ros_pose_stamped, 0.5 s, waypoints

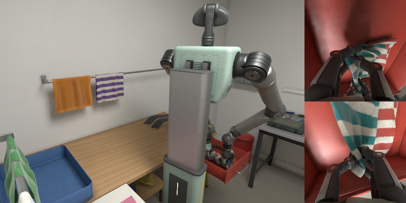R 353 -107 704, 25 -1 -97, 95 -19 24, 0, tips 0 -1 140, 23 5 144, 0 16 148, -23 -1 141. L 360 34 704, 22 -8 -97, 96 -17 23, 0, tips 0 -4 138, 23 7 140, 0 -17 150, -23 -4 145. Base. Camera -904 -403 1550, 74 60 -30, 63 -78 1
right_pose: {position: {x: 0.3529, y: -0.1070, z: 0.7038}, orientation: {x: 0.765, y: 0.632, z: 0.092, w: 0.084}}
right_gripper: {position: 0.0000}
right_thumb: {thumb_x: 0.0000, thumb_y: -0.0009, thumb_z: 0.1403}
right_index: {index_x: 0.0230, index_y: 0.0051, index_z: 0.1443}
right_middle: {middle_x: 0.0000, middle_y: 0.0157, middle_z: 0.1476}
right_ring: {ring_x: -0.0230, ring_y: -0.0011, ring_z: 0.1411}
left_pose: {position: {x: 0.3596, y: 0.0336, z: 0.7037}, orientation: {x: 0.761, y: 0.638, z: 0.061, w: 0.102}}
left_gripper: {position: 0.0000}
left_thumb: {thumb_x: 0.0000, thumb_y: -0.0037, thumb_z: 0.1379}
left_index: {index_x: 0.0230, index_y: 0.0070, index_z: 0.1404}
left_middle: {middle_x: 0.0000, middle_y: -0.0166, middle_z: 0.1496}
left_ring: {ring_x: -0.0230, ring_y: -0.0036, ring_z: 0.1451}
base: {forward: 0.0000, left: 0.0000, turn_left: 0.000}

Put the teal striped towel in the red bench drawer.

right_pose: {position: {x: 0.3430, y: -0.1064, z: 0.6949}, orientation: {x: 0.765, y: 0.633, z: 0.089, w: 0.080}}
right_thumb: {thumb_x: 0.0000, thumb_y: 0.0153, thumb_z: 0.1290}
right_index: {index_x: 0.0230, index_y: -0.0050, index_z: 0.1395}
right_middle: {middle_x: 0.0000, middle_y: -0.0048, middle_z: 0.1392}
right_ring: {ring_x: -0.0230, ring_y: -0.0023, ring_z: 0.1405}
left_pose: {position: {x: 0.3509, y: 0.0375, z: 0.6938}, orientation: {x: 0.764, y: 0.635, z: 0.056, w: 0.098}}
left_thumb: {thumb_x: 0.0000, thumb_y: -0.0165, thumb_z: 0.1299}
left_index: {index_x: 0.0230, index_y: 0.0068, index_z: 0.1403}
left_middle: {middle_x: 0.0000, middle_y: 0.0094, middle_z: 0.1383}
left_ring: {ring_x: -0.0230, ring_y: 0.0076, ring_z: 0.1392}
